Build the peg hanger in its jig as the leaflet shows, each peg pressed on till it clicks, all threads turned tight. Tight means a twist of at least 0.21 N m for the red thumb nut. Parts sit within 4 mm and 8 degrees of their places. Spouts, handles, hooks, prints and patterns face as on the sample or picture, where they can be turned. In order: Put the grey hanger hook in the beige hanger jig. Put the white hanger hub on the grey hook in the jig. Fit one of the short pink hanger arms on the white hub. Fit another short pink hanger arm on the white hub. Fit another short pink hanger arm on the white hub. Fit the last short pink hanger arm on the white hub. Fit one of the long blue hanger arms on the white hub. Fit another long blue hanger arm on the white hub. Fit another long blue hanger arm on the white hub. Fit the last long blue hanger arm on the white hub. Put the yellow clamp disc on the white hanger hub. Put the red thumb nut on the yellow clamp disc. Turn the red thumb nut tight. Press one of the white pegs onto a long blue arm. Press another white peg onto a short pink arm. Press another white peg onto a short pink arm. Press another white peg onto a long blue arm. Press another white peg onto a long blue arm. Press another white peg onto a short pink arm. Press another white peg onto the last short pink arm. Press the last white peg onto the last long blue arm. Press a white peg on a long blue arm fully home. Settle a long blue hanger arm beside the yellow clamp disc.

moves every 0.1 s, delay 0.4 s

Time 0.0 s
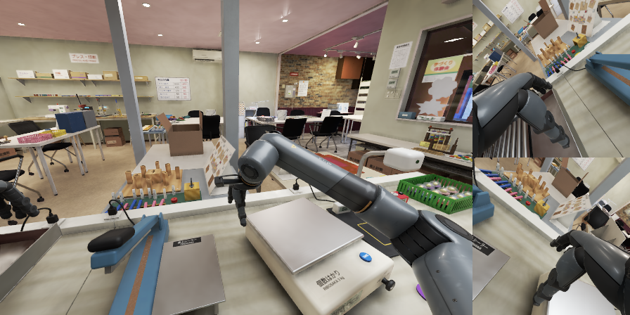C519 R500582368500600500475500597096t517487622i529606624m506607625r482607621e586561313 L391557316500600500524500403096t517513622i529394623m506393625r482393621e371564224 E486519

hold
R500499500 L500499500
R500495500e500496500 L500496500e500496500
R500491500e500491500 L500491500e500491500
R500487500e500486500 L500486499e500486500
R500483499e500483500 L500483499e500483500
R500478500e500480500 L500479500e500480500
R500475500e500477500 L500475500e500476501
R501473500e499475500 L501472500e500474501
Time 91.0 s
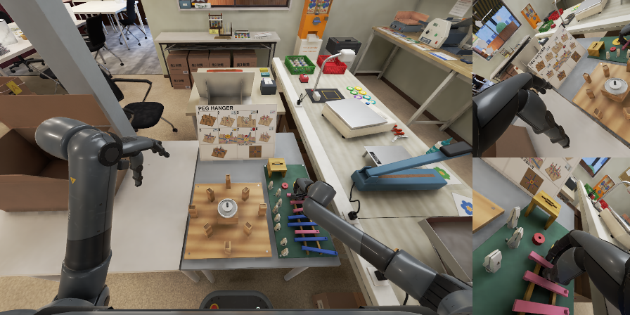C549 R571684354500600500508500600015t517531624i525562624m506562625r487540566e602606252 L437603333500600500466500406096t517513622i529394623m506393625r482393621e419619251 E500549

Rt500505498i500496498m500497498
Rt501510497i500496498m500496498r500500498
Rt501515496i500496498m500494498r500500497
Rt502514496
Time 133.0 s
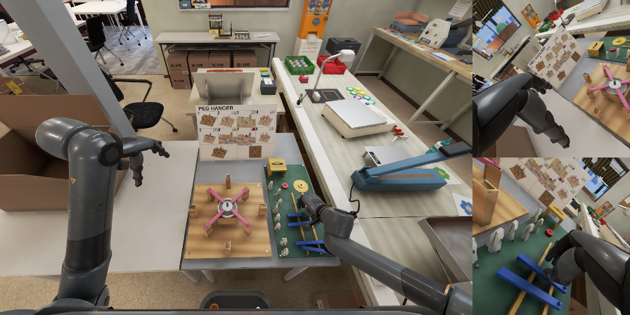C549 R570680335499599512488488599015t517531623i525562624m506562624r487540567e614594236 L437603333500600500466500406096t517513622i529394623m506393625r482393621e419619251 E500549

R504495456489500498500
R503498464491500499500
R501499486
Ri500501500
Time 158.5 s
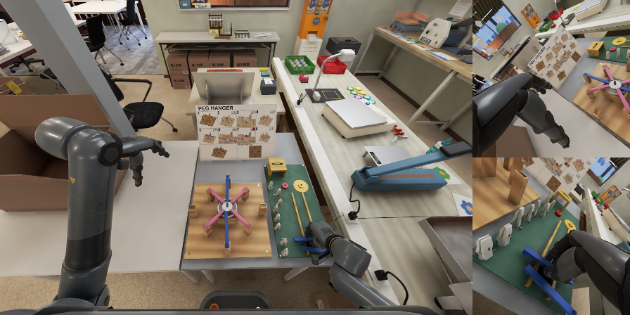C549 R572682305500600500496500600008t517535623i525559625m506559625r487540560e609593209 L437603333500600500466500406096t517513622i529394623m506393625r482393621e419619251 E500549

R446473526491501500500r500502499e490530552
R442479528491500500500
R441484529490500500500
R440487528490501500500
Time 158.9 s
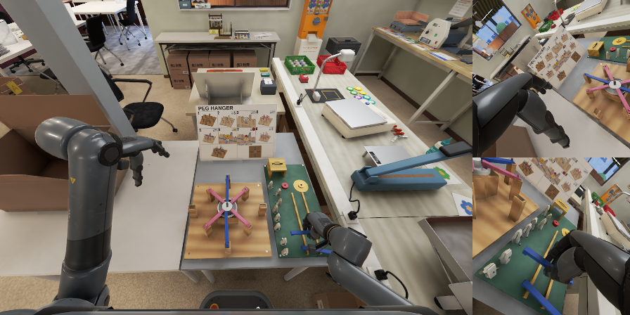C549 R567670308500600497496503600008t517535623i525559625m506559625r487541558e613591215 L436602333500600500466500406096t517513622i529394623m506393625r482393621e419619251 E500549

R442490527491501500500
R447493525493500500500
R457498521495500500500
R467502516
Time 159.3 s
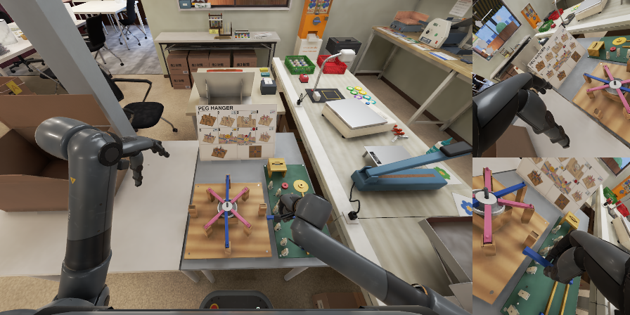C549 R541658320500598482497517598008t517535623i525559625m506559625r486543556e604605238 L436603333500600500466500406096t517513622i529394623m506393625r482393621e419619251 E500549

R479507510499501501500
R488511505
R496511502
R499507501
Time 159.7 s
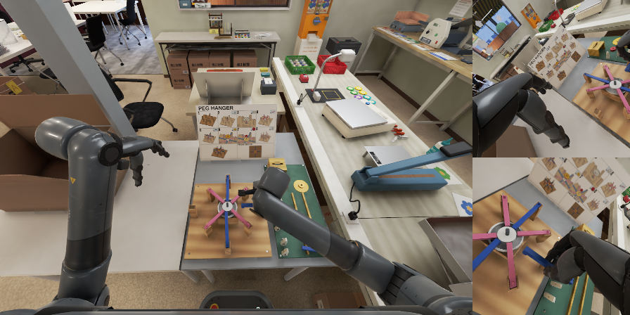C549 R520655329500596472498528596008t517535623i525559625m506559625r486543556e586614260 L437603333500600500466500406096t517513622i529394623m506393625r482393621e419619251 E500549

hold
R501501500
hold
hold
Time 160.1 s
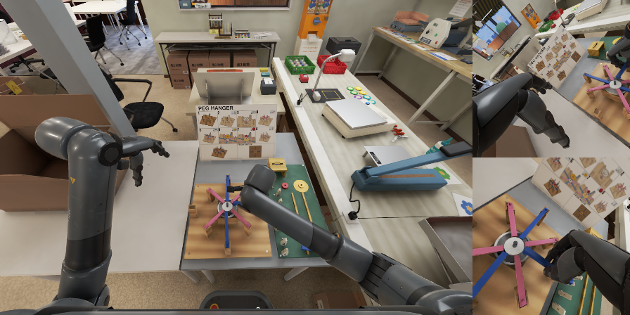C549 R511659333499595470498530595008t517535623i525559625m506559625r486543556e580615264 L437603333500600500466500406096t517513622i529394623m506393625r482393621e419619251 E500549

R500500499
hold
hold
hold
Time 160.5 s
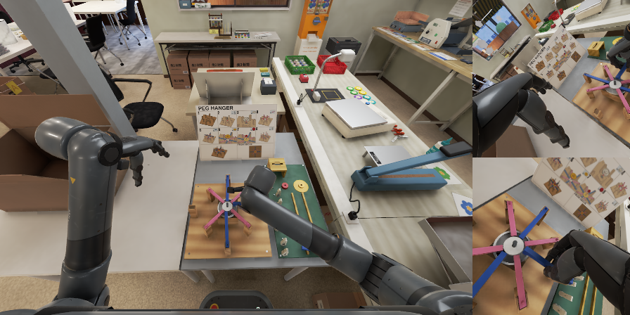C549 R512660333499596470498530596008t517535623i525559625m506559625r486543556e581615264 L437603333500600500466500406096t517513622i529394623m506393625r482393621e419619251 E500549

R500502500501501500500
R500504500501502499500e501499501
R500509499
R500512500502499500500
R499510499508495501500
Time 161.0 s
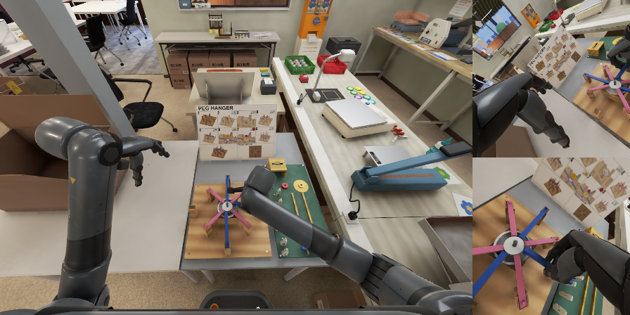C549 R512660333499596471499529596008t517535623i525559625m506559625r486543556e581615263 L437603333500600500466500406096t517513622i529394623m506393625r482393621e419619251 E500549

R500505497515493500500t500507498i500495498m500496499
R501503495520497500500t500502499i500498499m500499499
R500502495519502501500t500499500i500501500m500501500
R500502496512503501500t500499500i500502500
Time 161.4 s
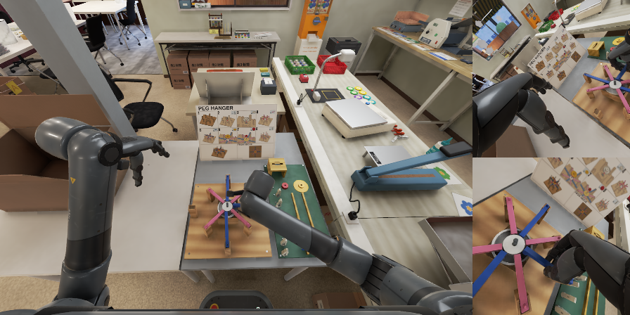C549 R511664333499596472500528596008t517535623i525559625m506559625r486543556e581615263 L437603333500600500466500406096t517513622i529394623m506393625r482393621e419619251 E500549

Rt500499500i500503500m500502500
Rt500498500i500503500m500503500
Rt501496500i500505500m500505500r500499502
Rm500503500r500499505
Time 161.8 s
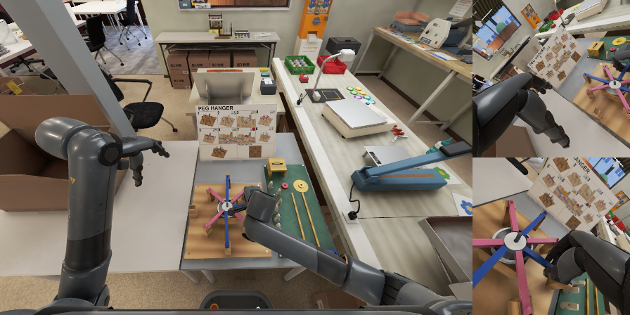C549 R511665332499600499496501600010t516533624i525560625m506560625r486543556e585616255 L436603333500600500466500406096t517513622i529394623m506393625r482393621e419619251 E500549

Ri500502500r500499505
R500498500t500499500r500499505
R500490500r500499505
R503482498500498500500r500499505
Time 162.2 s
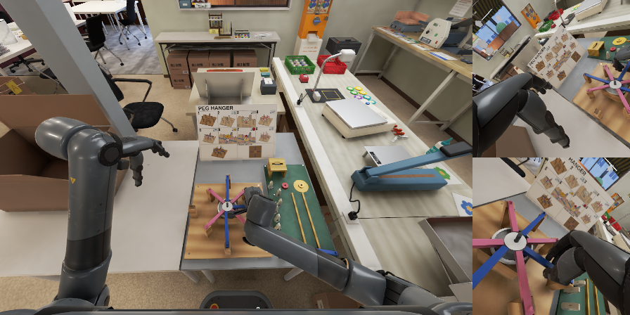C549 R512666332499600501497499600017t517531624i525564625m506564625r486543557e586616253 L437603333500600500466500406096t517513622i529394623m506393625r482393621e419619251 E500549

R514478492500491500500
R525479485500482500500r500499502e543476491
R531487482500470500500e556461492
R532496481500460500500e559447497
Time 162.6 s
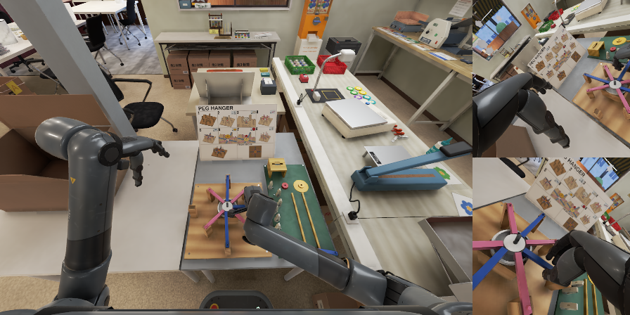C549 R512663332499600501496499600019t517529624i525565625m506564625r487541564e586616253 L437603333500600500466500406096t517513622i529394623m506393625r482393621e419619251 E500549

R530502482499456500500
R528504483499456500500
R526505485499458501500
R526505486499461501500
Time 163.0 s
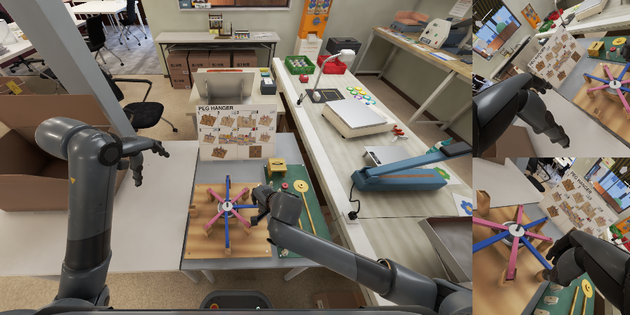C549 R522656326499600501464499593019t517529624i525565625m506564625r487540567e601606251 L436603333500600500466500406096t517513622i529394623m506393625r482393621e419619251 E500549

R526505488500465500500
R524506490500467500500
R522507490499468500500
R523507488499465500500
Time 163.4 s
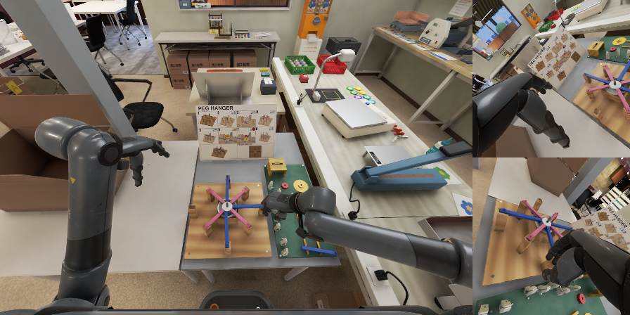C549 R533658319499600500415499553019t517529624i525565625m506564625r487540567e620580255 L437603333500600500466500406096t517513622i529394623m506393625r482393621e419619251 E500549

R524507486499461500500
R525507485499458500500
R527508485499456500500
R528510485500456500500
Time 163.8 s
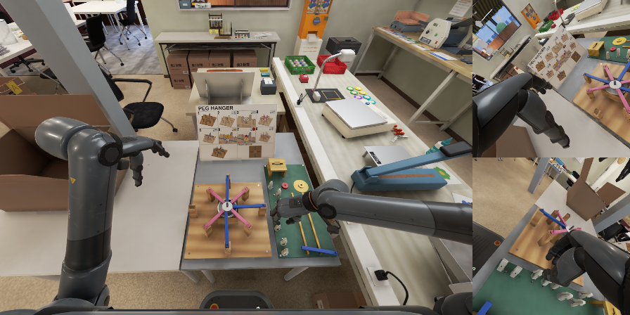C549 R543661314500600500400500507019t517529624i525565625m506564625r487540567e622562265 L437603333500600500466500406096t517513622i529394623m506393625r482393621e419619251 E500549

R528511485500455500500e492507514
R529512484499455499500
R529512485500455499500
R528515484500461499500
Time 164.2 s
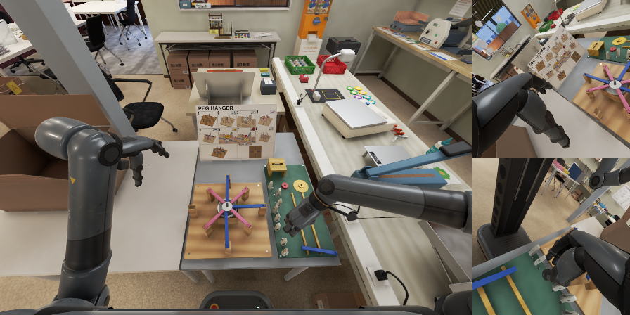C549 R553664308500600500411500455019t517529624i525565625m506564625r487540567e620563268 L436603333500600500466500406096t517513622i529394623m506393625r482393621e419619251 E500549

R527517485500471499500
R522518488500483499500
R513517493500493499500
R506514496
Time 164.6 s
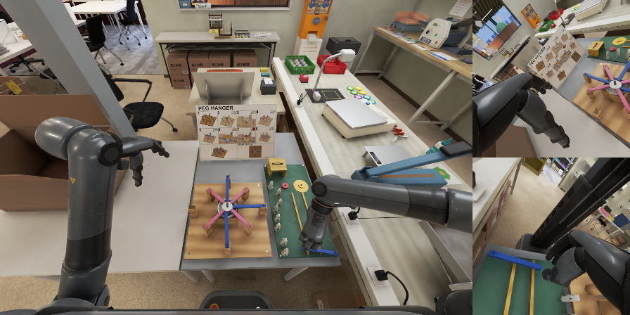C549 R567669300499600501464500407019t517529624i525565625m506564625r487540567e618566272 L437603333500600500466500406096t517513622i529394623m506393625r482393621e419619251 E500549

R502509500
R500505500
hold
hold
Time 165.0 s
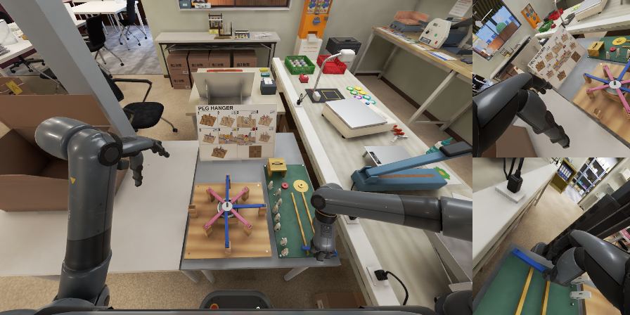C549 R574677296499600500484500401019t517529624i525565625m506564625r487540567e617569272 L436603333500600500466500406096t517513622i529394623m506393625r482393621e419619251 E500549

R500499500500499500500
hold
hold
R500501500
